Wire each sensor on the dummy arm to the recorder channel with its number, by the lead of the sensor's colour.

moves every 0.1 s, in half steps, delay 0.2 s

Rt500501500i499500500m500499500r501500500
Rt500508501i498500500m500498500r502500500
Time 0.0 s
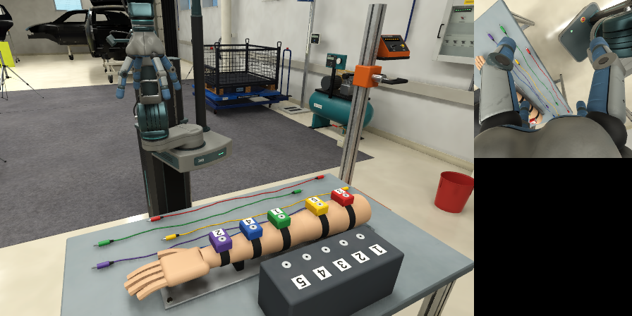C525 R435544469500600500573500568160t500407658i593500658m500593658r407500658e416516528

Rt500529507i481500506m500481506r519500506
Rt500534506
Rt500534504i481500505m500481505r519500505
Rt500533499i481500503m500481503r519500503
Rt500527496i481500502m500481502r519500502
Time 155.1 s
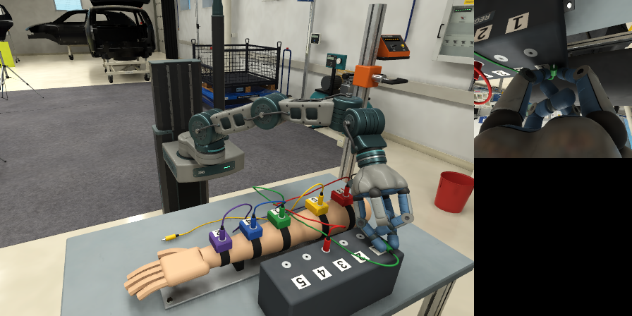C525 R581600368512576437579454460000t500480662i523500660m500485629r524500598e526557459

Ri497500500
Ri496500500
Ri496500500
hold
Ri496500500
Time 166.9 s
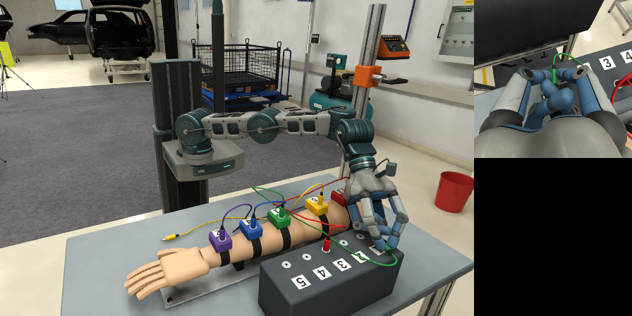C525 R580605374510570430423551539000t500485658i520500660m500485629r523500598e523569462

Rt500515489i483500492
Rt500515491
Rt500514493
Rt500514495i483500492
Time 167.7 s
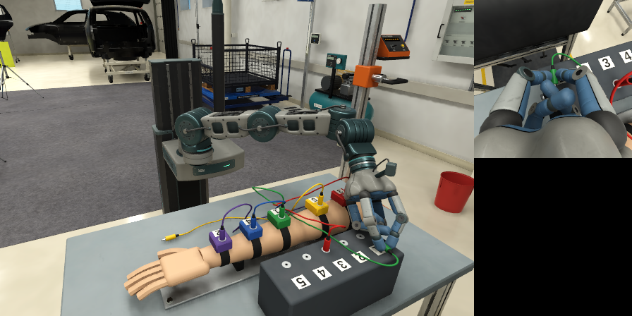C525 R580605374510570430423550540000t500485658i520500660m500486630r524500598e522565462

Re495450503
Re499452504
Re505458503
Re507462505
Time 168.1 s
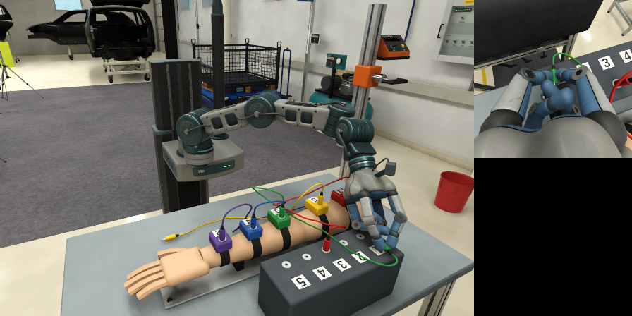C525 R580605374510570429423551539000t500485659i520500660m500486630r524500598e521555463

Re511464506
Re512470508
R500506498
R500502498
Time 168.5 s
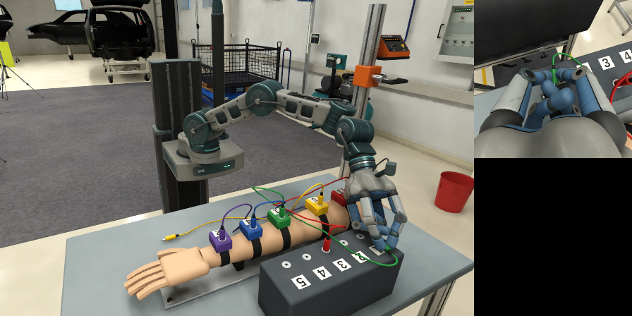C525 R580605374510570429423551539000t500485659i520500660m500486630r524500598e522547464

hold
hold
hold
R498502500
R498496500
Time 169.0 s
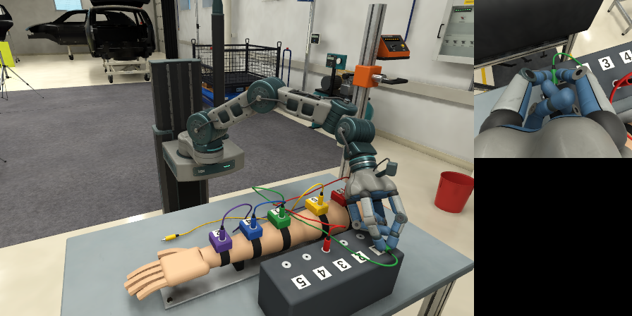C525 R580605374510571430423550540000t500485659i520500660m500486630r524500598e523546464

R497490505
R496478509
R493466516
R489454523
R482442530
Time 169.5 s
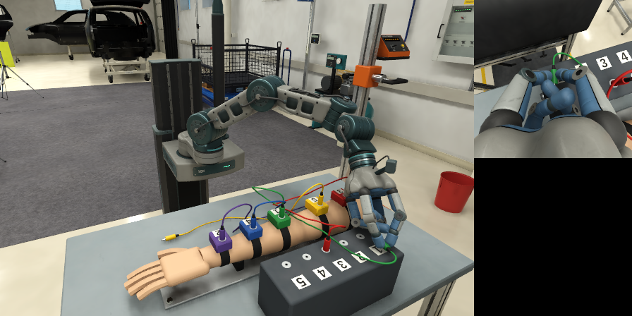C525 R578601375510571430423550540000t500485659i520500660m500486630r524500598e521544466

R472430543
R463422555
R449422566
R434428575500496500500
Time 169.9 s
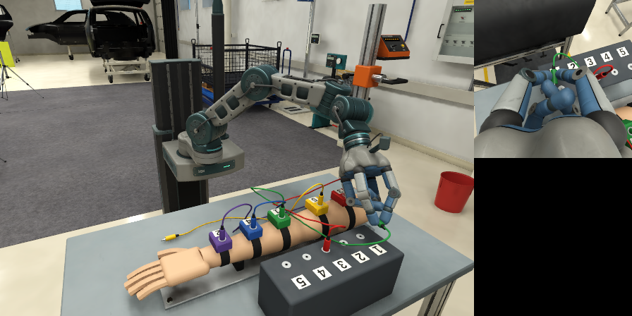C525 R574589382510571430423550540000t500485659i520500660m500486630r524500598e514533472

R420440574500488500500
R405454572500480502500
R396470567502474502500
R391484562502470502500
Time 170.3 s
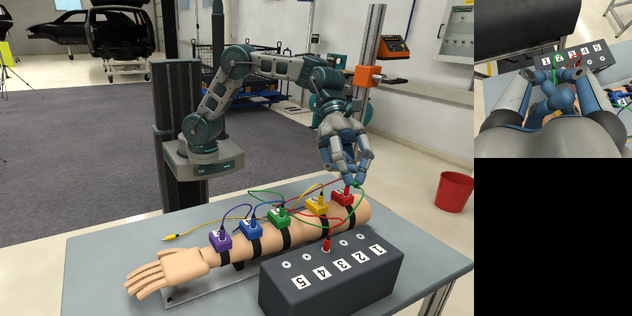C525 R561575398515570430421551534000t500485659i520500660m500486630r524500598e491520482

R383496556502468502500
R382506550502468500500
R381514544502470500500
R379520538502470502500
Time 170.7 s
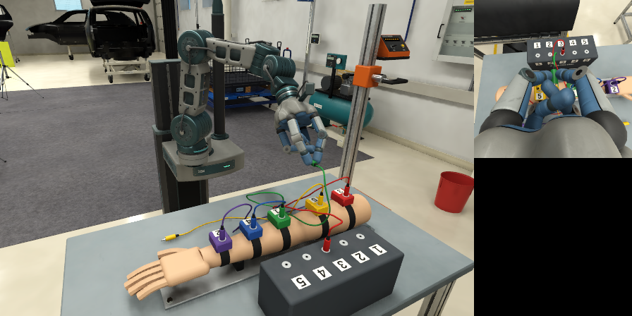C525 R538572410529570434415550516000t500485659i520500660m500486630r524500598e457514490

R378526532502470502500
R377532528502472500500e392510568
R379538526502472500500e419504571
R380542522502472502500
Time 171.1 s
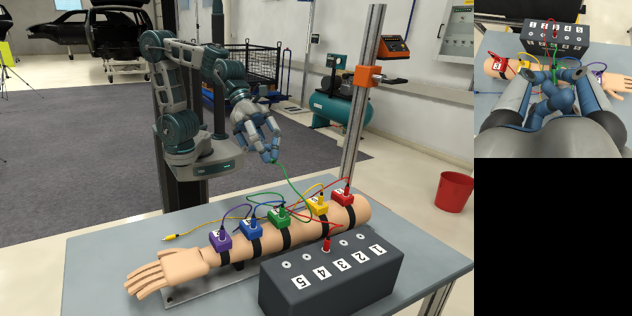C525 R513577418542570442414550498000t500485659i520500660m500486630r524500598e430517503

R381544517502472502500
R382548513502472500500
R381554509502472498500
R382558505502470500500
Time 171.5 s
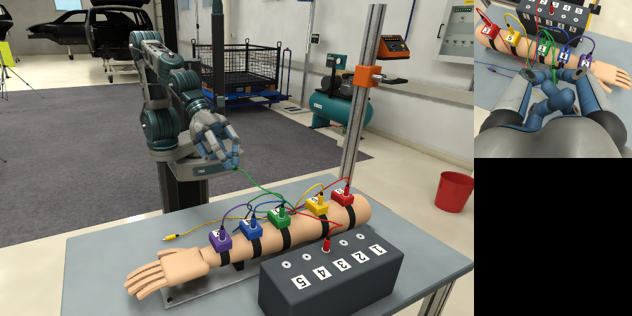C525 R489586423551570451415549482000t500485659i520500660m500486630r524500598e423516514

R386562502502470500500
R389566499502470500500
R393570496502468498500
R396576494500466500500
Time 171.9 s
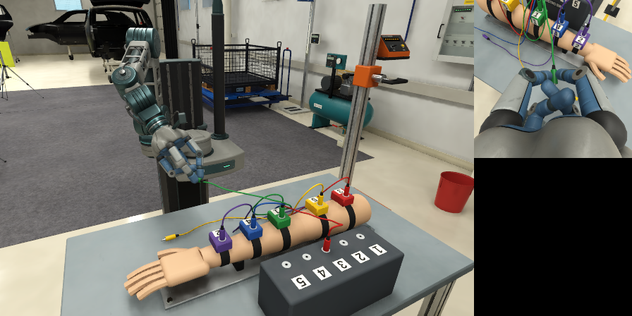C525 R465598425561570463421550465000t500485659i520500660m500486630r524500598e419515503

R402584490500464500500
R412586490500464500500
R428584489500468500500
R447578491500476502500
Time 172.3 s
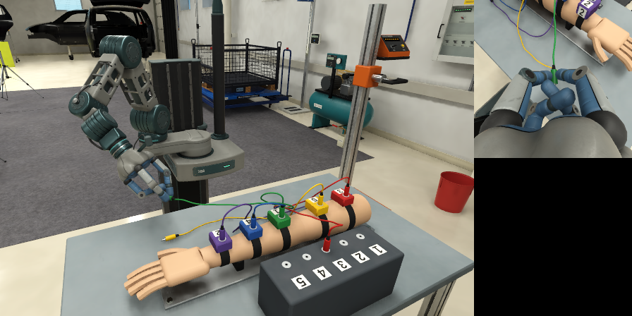C525 R444614424568570480432551446000t500485659i520500660m500486630r524500598e403525483

R466568493500488502500
R481554496
R489540498
R496528499500500502500
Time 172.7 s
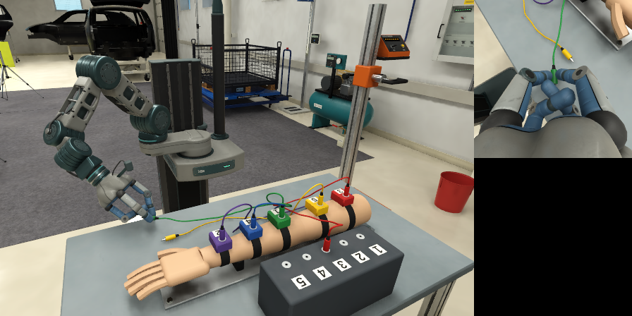C525 R434631422571570490441551437000t500485659i520500660m500486630r524500598e395535472

R498516498
R500508498
R500502500
hold
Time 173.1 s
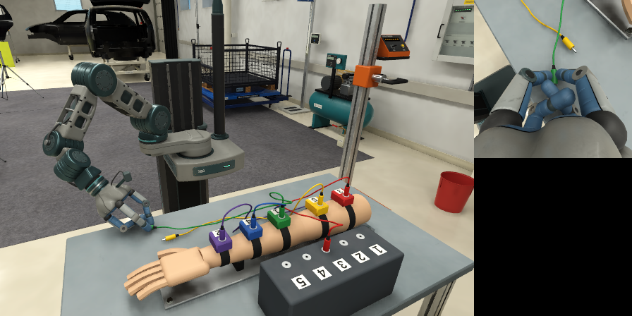C525 R433635422570570490441550437000t500485659i520500660m500486630r524500598e394538470

hold
Rt500489499i509500500
Rt500490498i507500499
Rt500490498i507500499
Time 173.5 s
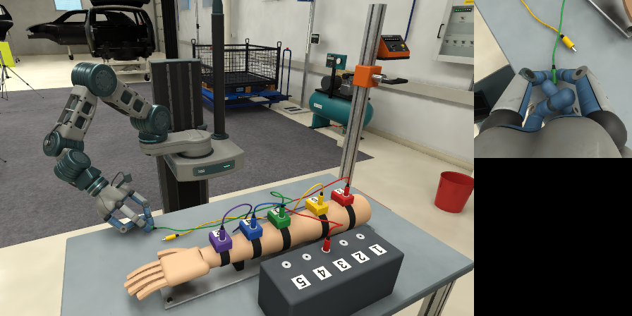C525 R433635422570570490441550437000t500484659i520500660m500486630r524500598e394538470

Rt500488498i507500500
Rt500492500i503500499
Rt500496500
Rt500501501
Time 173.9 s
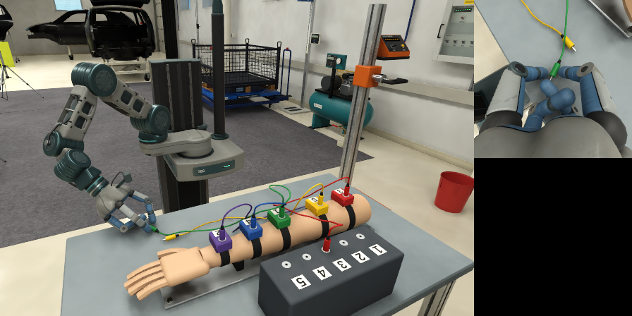C525 R433635422570570490441550437000t500470656i529500659m500484629r524500598e394538470

hold
hold
Rt500501500
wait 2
R500486500
R502472500498498500500
R506462499493490508500
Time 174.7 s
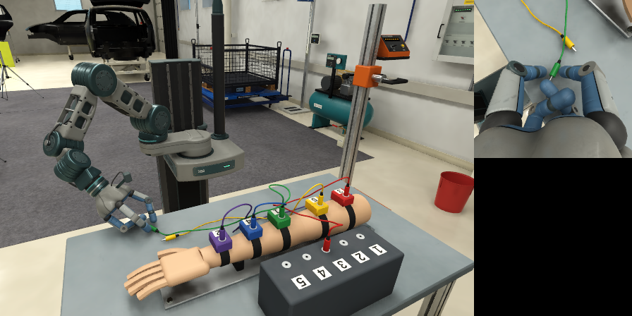C525 R433635422570570490441550437000t500471657i529500658m500484629r524500598e394537471

R509462496487478515500
R513468495481464525500
R513476495478454531500e545474517
R513482493478448533500
